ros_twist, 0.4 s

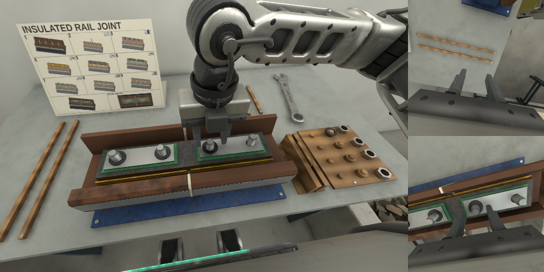R 312 -53 167, 0 0 -100, -1 -100 0, 46. L 302 440 231, -1 0 -100, -100 0 1, 44. Base. Head -8 53. Camera 114 -10 443, 60 -8 -79, -14 -99 0

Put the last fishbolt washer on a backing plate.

right_twist: {linear: {x: 0.028, y: -0.152, z: 0.078}, angular: {x: 0.00, y: 0.02, z: 0.02}}
right_gripper: {position: 0.051}
left_twist: {linear: {x: 0.000, y: 0.000, z: 0.000}, angular: {x: 0.00, y: 0.00, z: 0.00}}
left_gripper: {position: 0.044}
cmd_vel: {linear: {x: 0.000, y: 0.000}, angular: {z: 0.000}}
head: {pan: 0.00, tilt: 0.00}
